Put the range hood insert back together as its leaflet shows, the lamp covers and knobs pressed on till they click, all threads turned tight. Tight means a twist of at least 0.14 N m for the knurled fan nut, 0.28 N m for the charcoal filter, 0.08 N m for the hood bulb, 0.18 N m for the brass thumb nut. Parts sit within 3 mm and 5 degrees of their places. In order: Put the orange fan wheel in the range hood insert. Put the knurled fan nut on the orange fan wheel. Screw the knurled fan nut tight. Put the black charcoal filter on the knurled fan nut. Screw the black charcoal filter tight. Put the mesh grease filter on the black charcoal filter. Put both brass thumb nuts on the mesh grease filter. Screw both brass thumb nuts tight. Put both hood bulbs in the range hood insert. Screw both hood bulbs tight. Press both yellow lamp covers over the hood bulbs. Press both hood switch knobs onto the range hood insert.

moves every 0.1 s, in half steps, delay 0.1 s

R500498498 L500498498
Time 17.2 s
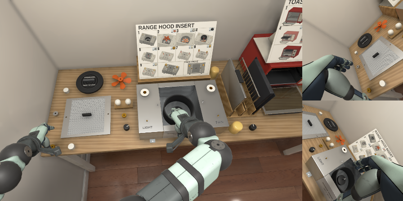C562 R524661306500600500472500596081t513490603i518589604m503590605r489590602e493600236 L410668296499600500528500404081t513510603i518411604m503411605r489410602e385606213

hold
Li501500500r500509501
Lm501500500r500536496
Li502500500m502500500r502554473
Lr502544457
Lr502521462
hold
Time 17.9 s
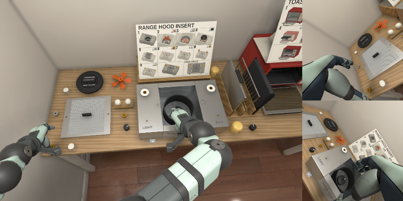C562 R524661306500600500472500596081t513490603i518589604m503590605r489590602e493600236 L410668296499600500528500404081t513510603i520411604m505411605r491466570e385606214

hold
Lr500499496
hold
Ri501500500r500491501
Rm501500500r500464495 Lr500500499
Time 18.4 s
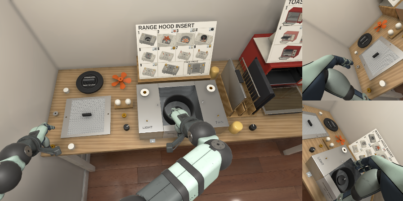C562 R524661306500600500472500596081t513490603i518589604m503590605r489590602e493600236 L410668296499600500528500404081t513511603i520411604m505411605r491466556e385606214

Ri502500500m502500500r502446473
Rr502457456
Rr502480461
Rr501497479
hold
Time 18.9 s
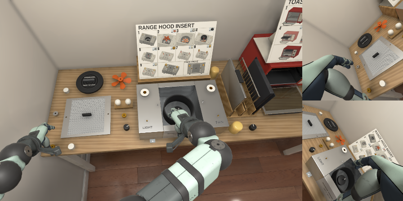C562 R524661306500600500472500596081t513490603i520589604m505590605r491533560e493600236 L410668296499600500528500404081t513511603i520411604m505411605r491467556e385606214

Rr500500497
B502498501
B505492502
B511484504
B517476506
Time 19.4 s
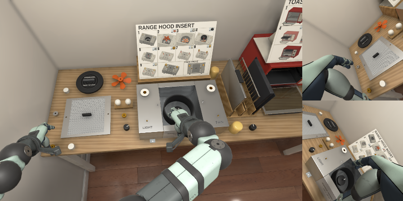C562 R524660307500600500471500596081t513489603i520589604m505590605r492533556e496600239 L410668296500600501529501404081t513511603i520411604m505411605r491467556e387606216

B523469508
L507502505 B527462509
B531456510
B535451512
B538448514
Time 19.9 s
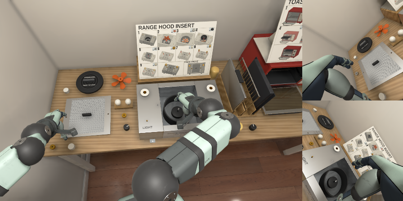C562 R535661328500600500468500595081t513489603i520589604m505590605r492533556e509600261 L421668314500600500532500405081t513511603i520411604m505411605r491467556e401606234

B540445514
B541443514
R502500498 B542442514
B542443514
B540446514
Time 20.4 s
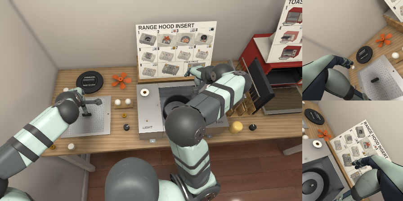C562 R549661361500600500463500593081t513489603i520589604m505590605r491533556e526600292 L436668341499600500537500407081t513511603i520411604m505411605r491467556e420606260

B537449513
B534452512
B531457511
B527463509
B522469508
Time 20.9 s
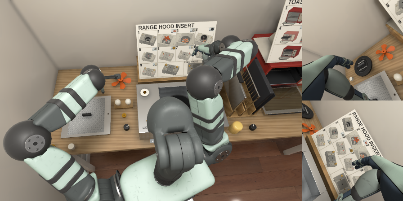C562 R560661390500600500459500591081t513489603i520589604m505590605r492533556e539600318 L448668364499600500541500409081t513511603i520411604m505411605r491467556e435606281

B516477506
B510485504
B505493501
hold
hold
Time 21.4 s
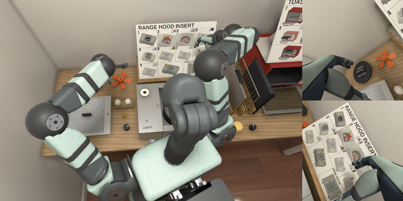C562 R563661400500600500458500591081t513489603i520589604m505590605r491533556e543600325 L452668373499600500542500409081t513511603i520411604m505411605r491467556e439606287

hold
hold
hold
hold
hold
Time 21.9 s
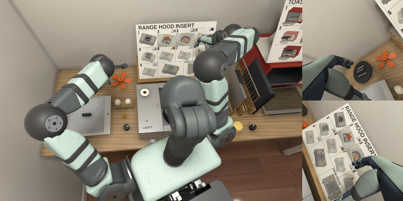C562 R563661400500600500458500591081t513489603i520589604m505590605r491533556e543600326 L452668373499600500542500409081t513511603i520411604m505411605r491467556e439606288

hold
R499498496
Re511494492
Re520488485
R492498499t500502501i500495501m500498500e516490483 L493504497t500498501i500505501m500502500
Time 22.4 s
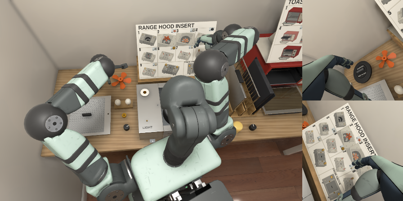C562 R563661399500600500458500591081t513489603i520589604m505590605r491533556e545599324 L452668373499600500542500409081t513511603i520411604m505411605r491467556e439606288

R462496502t500506501i500492501m500494500 L472516492t500494501i500508501m500506500
R429494509500498500500t500509501i500489501m500491500 L443534487500502502500t500491501i500511501m500509500
R395492514t500510501i500489500m500489500 L410550484498502502500t500490501i500511500m500511500
R373492518500496500500t500510500i500489500m500489500e465508481 L392562481498502502500t500490500i500511500m500511500
R365492519502496500500t500511500i500496500m500489500e488498476 L387566477498502502500t500489500i500510500m500511500
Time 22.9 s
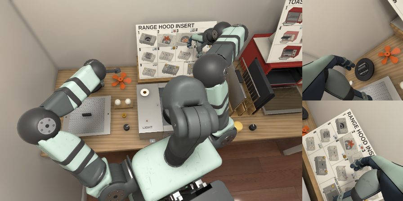C562 R546660402500600499457501590065t513500605i520575606m505579605r491533556e538600320 L438676371498600499541500409065t513500605i520425606m505421605r491467556e428611285

R367490519502496502500t500505500i500496500m500495500e498498484 L389566475499504504500t500489500i500506500m500511500
R371490518502496502500t500504500i500497500m500495500e494504501 L391566477499504506500t500490500i500504500m500505500
R371492518502496502500i500499500m500499500e486510516 L391566479499504506500t500496500i500504500m500505500
R370494520500496502500t500512499i500496500m500494499r500501499e484514527 L389566479499504504500t500497500m500504500
R370502522500496500500t500501500i500499500m500499500r500501500e488516538 L389568479499504504500t500496499
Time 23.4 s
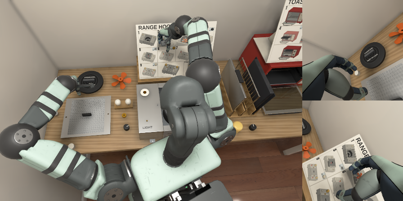C562 R511659408500600500454500589049t513508605i520570606m505570605r491533556e536601320 L408694366494600498538500407041t513488605i520434606m505433605r491467556e413623279

R372512522500494500500t500499500e487522549 L389568479499504504500t500501500m500501500
R377526519502494502500t500497500r500500501e476532554 L392568481499504506500t500499500
R385546518502496502500t500499500e469542558 L394570480499504506500
R394564519502496502500e463552560 L400572479
R405582517e463560562 L408572480499502504500m500501500
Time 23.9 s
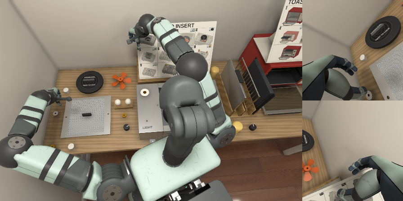C562 R478667414501600500450501586046t513510604i520568606m505569605r492534556e530610334 L378713361491600497534500406038t513486605i520436606m505435605r491467556e405637277

R419600515500496500500e463568558 L421568484499502504500
R437612512500496500500e462572553 L446558490
R453620509502496502500e463574546 L470544492500502502500
R466626505502496502500e470576543 L489522494
R476628504502496500500e477582544
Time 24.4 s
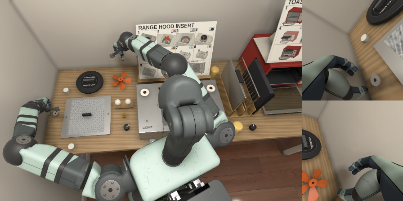C562 R458696417500600499446501584046t513510604i520568606m505569605r492534556e521627347 L362729358489599496533500406037t513486605i520436606m505436605r491467556e402647281

R486624504
R494612503502498500500
R498592500e490568526
R500564498500498502500
R504530499
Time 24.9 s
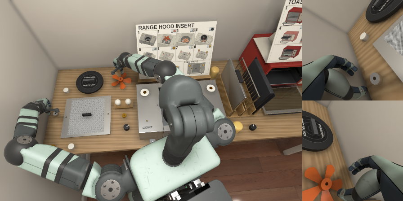C562 R455725418500600500444500583046t513510604i520568606m505569605r492534556e518644354 L362729358489599496533500406037t513486605i520436606m505436605r491467556e402647280

hold
R504498497
hold
hold
hold
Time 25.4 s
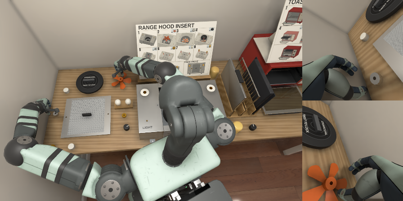C562 R455727418500600500444500583046t513510604i520568606m505569605r492534556e518645355 L362729358489599496533500406037t513486605i520436606m505436605r491467556e402647280

R506498497 L506496499
R508496497
hold
hold
L504498499
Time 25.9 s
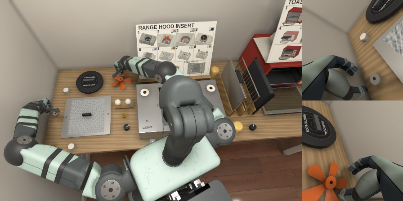C562 R455727418500600500444500583046t513510604i520568606m505569605r492534556e518644355 L362729358489599496533500406037t513486605i520436606m505436605r491467556e402647280

hold
R501514494 L508510499
R498536490 L516530500
R496548488500500498500 L520542499
R496550490t500501500i500499500m500499500e493546507 L518544499i500501500m500501500
R499544494t500504500i500496500m500496500e498544510 L510540500t500496500i500505500m500504500
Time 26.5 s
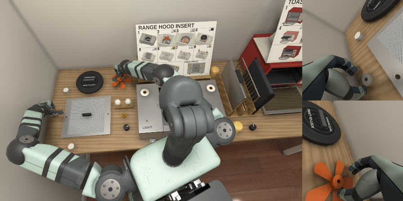C562 R454736416501600500444501583046t513510604i520568606m505569605r492534556e516651355 L365737358489599496533500406037t513486605i520436606m505436605r491467556e402650282

R504538497502500500500t500505500i500495500m500495500 L506534499500500502500t500495500i500506500m500505500
R504522499t500505500i500495500m500495500 L506520499t500495500i500506500m500505500
R504508497t500504500i500495500m500495500 L504506497t500496500i500506500m500505500
Rt500504500i500494500m500495500 Lt500496500i500506500m500505500
Rt500504500i500494500m500495500 Lt500498500i500506500m500505500
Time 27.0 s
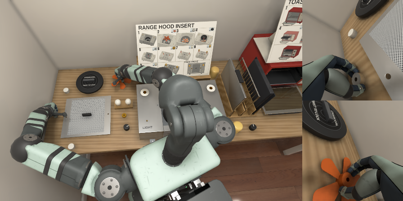C562 R454741416501600500444500583032t513516605i520560606m505561605r492534556e516655356 L366742359488599496533500406024t513481605i520444606m505443606r491467556e402653283

Rt500504500i500494500m500495500 Lt500497499i500502499m500501499
Rt500504500i500494500m500495500 Lt500491498i499504499m500502499r500500498
Rt500499500i500499500m500495500 Lt501484496i499506498m500504498
Rt500504499i500497499m500499499 Lt501484496i499507498m500506498r500500497
Rt501511497i499495498m500497498r500500498 Lt502484496i499509497m500508497
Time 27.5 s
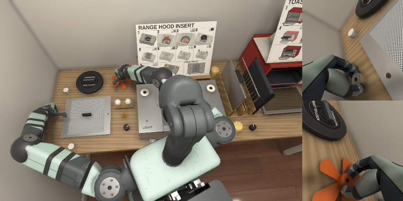C562 R454741416501600500444500583027t513517605i520556606m505556606r492534556e516655356 L365742359488599496533500406022t512479604i520445606m505444605r491466554e402653283

Rt501516497i499493498m500496498 Lr500500498
Rm500495498r500500497 Lr500500498
Rt501514497i499492498m500494498 Lr500500498
R504498497i499491498r500500498
Rr500500498 Lr500499498
R504492497t502514497r500500498 L504492499
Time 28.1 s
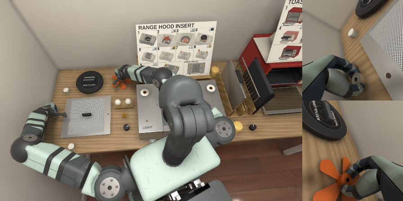C562 R454741416501600500444500583024t512520604i520556606m505556605r492534552e516655356 L365742359488599496533500406021t512479604i520446605m505445605r491466550e402653283

R504470497t502515496r500500498 L506474497500502500500
R503442495r500500498 L515450494500504500500r500499498
R507408491m500494498r500500498 L534426487500510500500
R509386482 L554412481500514500500e501450453
R514374474r500501498 L567406475500518500500
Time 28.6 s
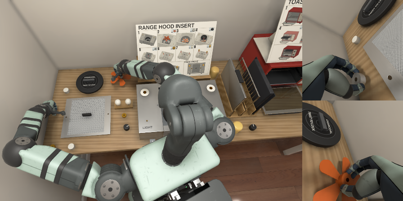C562 R454724415501600501444500583024t513520604i520556606m505556605r492534549e518641353 L371728357488599497527500404021t513479604i520446605m505445605r491465548e402644276

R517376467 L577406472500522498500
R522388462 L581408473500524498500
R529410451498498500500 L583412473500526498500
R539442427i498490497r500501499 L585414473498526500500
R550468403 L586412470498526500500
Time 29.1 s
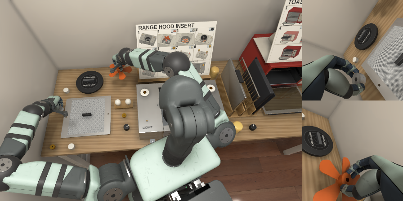C562 R461699403501600500443500582024t513520604i520556606m505556605r492535547e527617343 L392705349487599500505500400021t513479604i520446605m505445605r491465547e404632260

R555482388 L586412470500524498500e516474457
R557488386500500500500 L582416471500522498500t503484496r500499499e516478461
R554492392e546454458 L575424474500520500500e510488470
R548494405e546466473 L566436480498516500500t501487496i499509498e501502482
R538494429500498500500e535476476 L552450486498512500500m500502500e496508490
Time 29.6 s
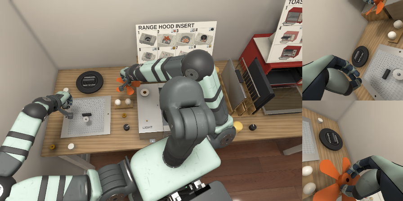C562 R474696375501600501444500583024t513520604i520556606m505556605r492536547e539603330 L412685342487599502486501401000t515465601i519454603m505452602r491464547e407628249

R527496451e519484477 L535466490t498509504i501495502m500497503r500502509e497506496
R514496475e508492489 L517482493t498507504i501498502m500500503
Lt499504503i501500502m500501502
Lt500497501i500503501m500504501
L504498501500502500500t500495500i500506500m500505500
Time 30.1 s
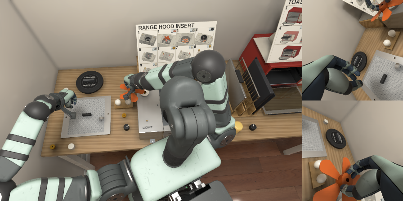C562 R478695369501600501443500582024t513520604i520556606m505556605r492536547e542600326 L416681340487599502483500401005t513470604i520452606m505452606r491466555e407629249

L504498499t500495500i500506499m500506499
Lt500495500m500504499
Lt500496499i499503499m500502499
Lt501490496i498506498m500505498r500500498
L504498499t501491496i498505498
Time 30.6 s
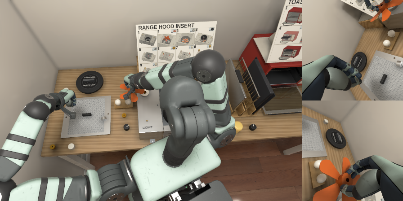C562 R478695369501600501443500582024t513520604i520556606m505556605r492536547e542600326 L416681340487599502483500402000t513464604i520458605m506458605r491466555e407629249

Lt500497499i499503499m500502499r500500498
Lr500500498 B498499496
Lr500500498 B492495484
Lr500500498 B483489467
B475484451
Rt503515496i499491497 B469480439
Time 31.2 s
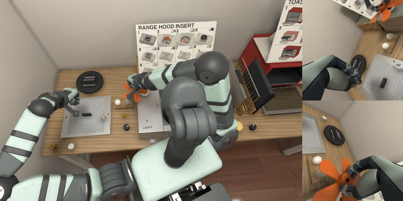C562 R488696369501600500449500586024t513520604i520556606m505556605r492536547e554600321 L424681345488599503476500403000t512465604i520458605m506458605r491466552e412629255

B465478433
B464478433
B467480437
B473484446
B480488460
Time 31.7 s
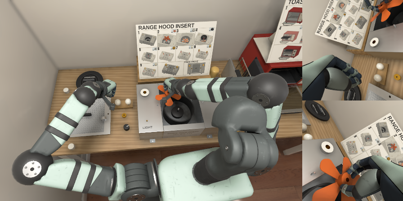C562 R532695362501600501470500595024t514520604i520556605m505556605r492536547e582600301 L464680353488599506454500411000t512465604i520458605m506458605r491466551e429629269

B489493478
hold
hold
hold
hold
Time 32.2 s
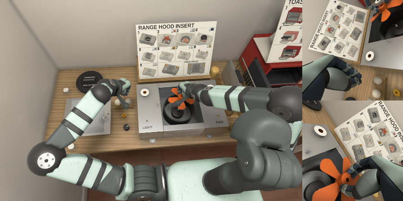C562 R540696360501600500476500597024t514520604i520556605m505556605r492536547e586601297 L472681354489599506449500414000t512465604i520458605m506458605r491466551e432629271

hold
hold
hold
hold
hold
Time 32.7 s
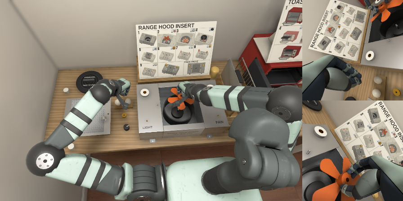C562 R540695359501600500476500597024t514520604i520556605m505556605r492536547e586600297 L473680354489599506449500414000t512465604i520458605m506458605r491466551e432629271

hold
L491514493504506501500i500502500e483528497
L477532494510514502500t500502500i501496501m500496501r500500501e466562491
L458554503517522505500t500513500i501487501m501486501r500500503e457588486
L443568513522530509500t500519500i500480500m500483500r500500504e460596480
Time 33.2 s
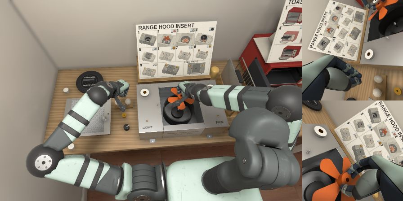C562 R541695359501600500476500597024t514520604i520556605m505556605r492536547e586600297 L469685354488599512444503417000t513466604i520457606m506456605r491466552e426640269

L435578512526538512500t500518500i500482500m499483500e467600469
Rt501515496 L436582502531544517500t500511500i499488499m499489500
L439582473534546521500
L445580444534544523500e496642422
L452580425530540526500e516642410
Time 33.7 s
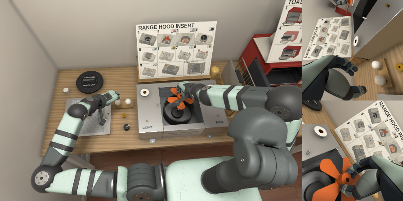C562 R540696359501600500476500597024t513520604i520556605m505556605r492536547e586600297 L452706354485590542417512445037t513485604i520436605m505436605r491466555e421671255

L455578420526536526500
L471556444519526519500
L484536472512514512500
L490524487507508509500
L490524485505506507500e505500481
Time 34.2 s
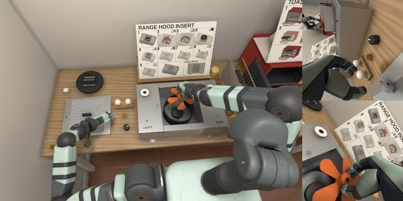C562 R540695359501600500476500597024t513520604i520556605m505556605r492536547e586600297 L443721341484577561405505468038t512486604i520436605m505436605r491466555e426689241

L487522484505506507500e496464474
L489522483505506507500e488434478
L495520491505506505500e488422486
L499520494505506505500e488428500
L499520496505506505500e489436508
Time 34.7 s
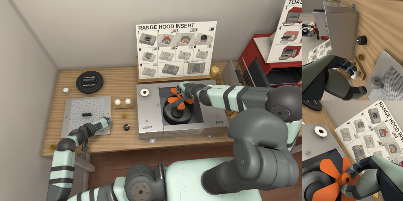C562 R540695359501600500476500597024t513520604i520556605m505556605r492536547e586600297 L440727339483573566404501473038t512486604i520436605m505436605r491466555e424675237

L501516496e491452509
Le497476507
L503502495
hold
L502500498
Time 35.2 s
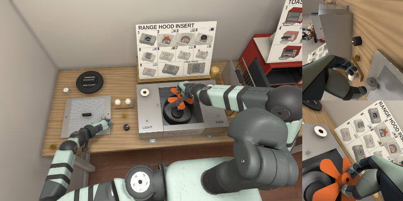C562 R540695359501600500476500597024t513520604i520556605m505556605r492536547e586600297 L440730339483572567403500476038t512486604i520436605m505436605r491466555e423668238

hold
L502500500
L499508508
L495518519
L492524526
